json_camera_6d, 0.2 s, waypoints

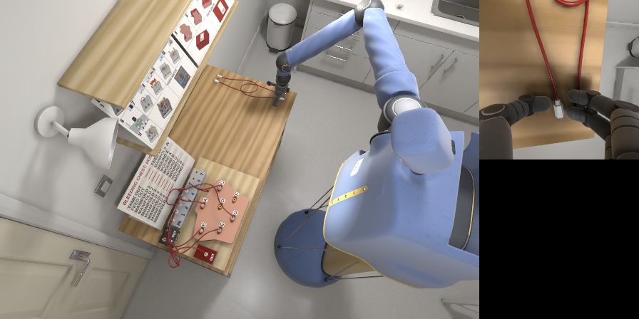R 240 -377 1894, 3 23 97, 41 -89 20, 26, tips 0 -25 159, 15 23 160, -15 24 160. Base. Camera 2438, 0 -38 -93
{"arm": {"position": [0.240, -0.377, 1.894], "rotation": [-0.912, -0.392, 0.121, 0.409, -0.891, 0.199], "gripper": 0.026, "thumb": [0.000, -0.025, 0.159], "index": [0.015, 0.023, 0.160], "middle": [-0.015, 0.024, 0.160]}, "base": [0.000, 0.000, 0.000]}

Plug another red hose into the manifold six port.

{"arm": {"position": [0.239, -0.376, 1.894], "rotation": [-0.912, -0.392, 0.121, 0.409, -0.891, 0.198], "gripper": 0.018, "thumb": [0.000, -0.020, 0.159], "index": [0.015, 0.019, 0.160], "middle": [-0.015, 0.019, 0.160]}, "base": [0.000, 0.000, 0.000]}
